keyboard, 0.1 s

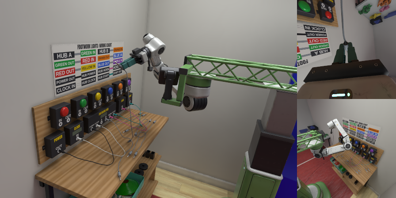R -112 183 1007, -75 44 -49, 55 0 -84, 13. Base. Camera 753, 3 33 94, 100 -9 0

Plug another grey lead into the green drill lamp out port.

> r16 s1 k1 q1 j2 x13
